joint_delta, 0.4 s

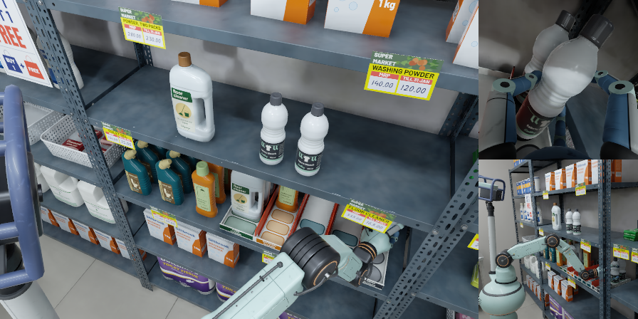R joints 30 62 82 -11 -58 99, 720 -379 123, 94 -35 -1, -35 -94 0, 78, tips 0 -36 148, 40 32 147, -42 31 147. Torso joints 313. Base. Camera -122 -197 1071, 66 29 -69, 40 -91 0

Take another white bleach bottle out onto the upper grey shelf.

R500497502500499498485t500528490i492483499m511485498
